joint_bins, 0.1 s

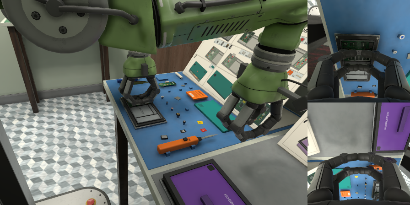R joints 10 -23 65 58 136 125 -54, 454 -265 86, 0 0 -100, -100 0 0, 0, tips 18 -7 127, 18 4 127, -18 5 126, -18 -6 127. L joints -31 -25 33 89 147 114 -6, 335 22 12, 1 -10 -99, 100 0 1, 7, tips 18 12 131, 18 -12 131, -18 -5 129, -18 5 129. Torso joints 812. Base. Camera 147 -485 350, 36 77 -53, 92 -39 6

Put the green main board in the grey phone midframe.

128 128 128 128 128 128 128 0 128 125 130 128 134 130 128 133 130 128 123 130 128 128 128 128 128 127 128 0 128 128 128 128 128 128 128 128 128 128 128 128 128 128 128 128
